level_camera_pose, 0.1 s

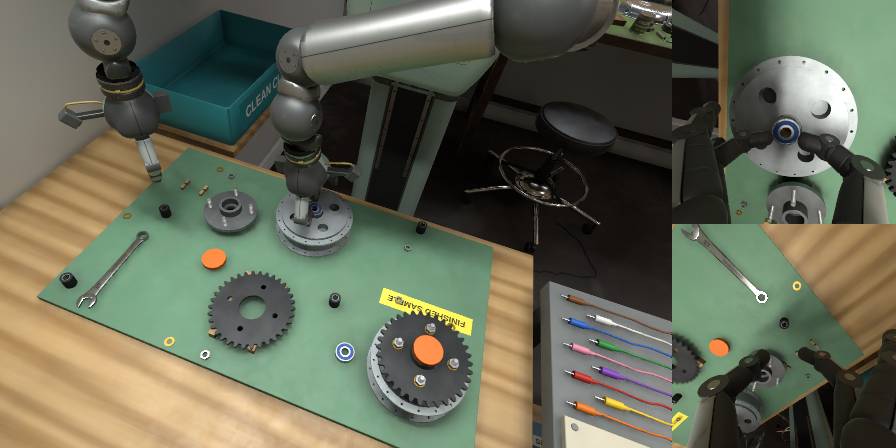R -282 480 519, 0 100 0, -51 0 86, 32, tips 0 -26 145, 23 103 129, 0 24 147, -23 102 129. L 10 555 512, 15 98 12, -24 15 -96, 25, tips 0 24 130, 23 -78 145, 0 -19 131, -23 -78 145. Base. Camera 626, 8 76 65, 99 -10 0
R429620380500600500449500586032t500500500i500500500m500500500r500500500 L503639378515598512476515404025t500500500i500500500m500500500r500500500 B500500500

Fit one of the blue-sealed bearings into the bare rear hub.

Rt500499500 L502639378515598512476515404010t500492496i500500499m500512495
